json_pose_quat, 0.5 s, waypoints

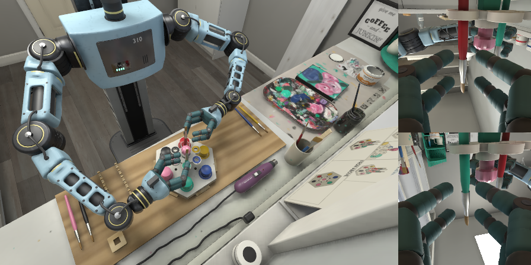R 548 -42 157, -21 98 -1, -98 -21 3, 24, tips 19 -20 131, 19 20 131, -19 20 131, -19 -20 131. L 466 48 158, 20 -98 -1, 98 20 -1, 23, tips 19 20 131, 19 -20 131, -19 -20 131, -19 20 131. Base. Camera 789 -194 720, -44 38 -81, 57 82 7
{"right": {"position": [0.548, -0.042, 0.157], "rotation": [0.434, -0.548, 0.455, 0.552], "gripper": 0.024, "thumb": [0.019, -0.020, 0.131], "index": [0.019, 0.020, 0.131], "middle": [-0.019, 0.020, 0.131], "ring": [-0.019, -0.020, 0.131]}, "left": {"position": [0.466, 0.048, 0.158], "rotation": [0.542, 0.447, 0.555, -0.446], "gripper": 0.023, "thumb": [0.019, 0.020, 0.131], "index": [0.019, -0.020, 0.131], "middle": [-0.019, -0.020, 0.131], "ring": [-0.019, 0.020, 0.131]}, "base": [0.000, 0.000, 0.000]}

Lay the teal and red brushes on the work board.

{"right": {"position": [0.543, -0.023, 0.158], "rotation": [0.439, -0.553, 0.442, 0.553], "thumb": [0.019, -0.021, 0.131], "index": [0.019, 0.021, 0.131], "middle": [-0.019, 0.021, 0.131]}, "left": {"position": [0.467, 0.029, 0.160], "rotation": [0.548, 0.447, 0.547, -0.448], "middle": [-0.019, -0.021, 0.131]}}
